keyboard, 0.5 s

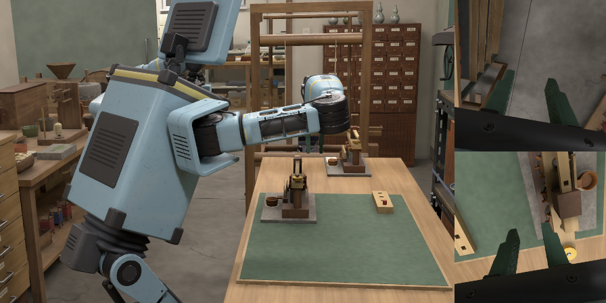R 276 459 1870, -1 100 -3, -99 -1 12, 30. L -127 409 2274, 0 100 1, -99 0 13, 41. Base. Camera 671, -1 24 97, 100 3 0

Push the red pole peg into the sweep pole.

R> d101 f48 s28 i1 z4
